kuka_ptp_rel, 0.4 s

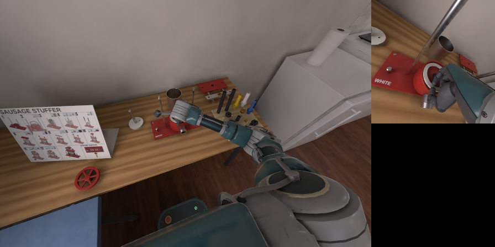R joints 33 36 -50 104 18 -83 64, 537 -129 83, -7 3 -100, 96 -25 -8, 0, tips 17 35 107, 18 56 108, 6 45 63, -10 43 56, -22 42 51. Torso joints 760. Base. Camera 120 -27 699, 53 -18 -83, -33 -94 0

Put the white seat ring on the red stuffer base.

PTP_REL {A1 -0.08, A2 -0.13, A3 -0.06, A4 -0.57, A5 -0.15, A6 0.50, A7 -0.09}
GRIP(0.0)
SET_thumb({thumb_x -0.4, thumb_y -3.2, thumb_z 1.6})
SET_index({index_x -0.1, index_y 1.9, index_z 1.5})
